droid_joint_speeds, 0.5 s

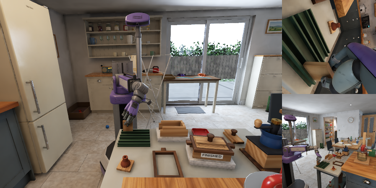R joints -17 92 19 -41 -69 20, 627 43 67, -7 -51 -86, 99 -11 -1, 8, tips 15 34 122, 23 58 122, 6 57 122, -8 30 72, -16 31 63. Torso joints 579. Base. Camera 1366 69 458, -96 8 -28, 9 100 -2

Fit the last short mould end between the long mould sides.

[-0.05, 0.24, -0.006, 0.16, 0.06, -0.47, 1.00, 0.000, 0.000, 0.000, 0.000, 0.000, 0.000, 0.000, 0.000, 0.000, 0.001, -0.003, -0.010, -0.001, 0.000, -0.006, 0.000, 0.000, 0.000, 0.000]
